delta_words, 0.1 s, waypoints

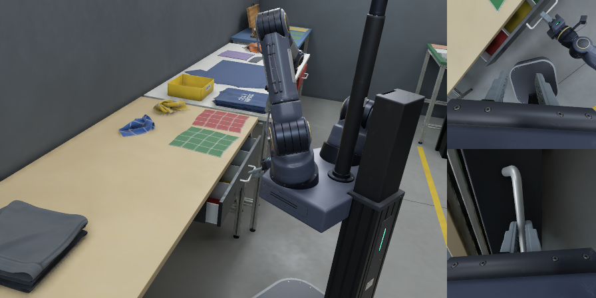R 211 954 1798, -85 47 26, 45 88 -13, 12. L 244 561 1618, -18 98 7, 91 14 39, 44. Base. Camera 1633, 3 42 91, 100 -8 0

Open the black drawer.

R right 24 near 8 tipaway 0 close 12 L right 0 tipleft 1 B500499499
